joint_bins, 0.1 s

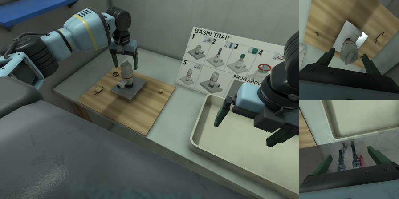R joints 105 32 -83 119 -82 96 -92, 353 -97 1105, 0 0 -100, 0 -100 0, 110. L joints 87 45 -72 68 78 -93 -145, 565 383 999, 1 0 -100, -25 97 0, 85. Torso joints 505. Base. Head 26 50. Camera 100 34 1426, 58 28 -76, 43 -90 0

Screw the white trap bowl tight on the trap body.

128 128 128 128 128 128 128 255 133 132 132 136 130 119 143 196 128 128 128 128 128 128
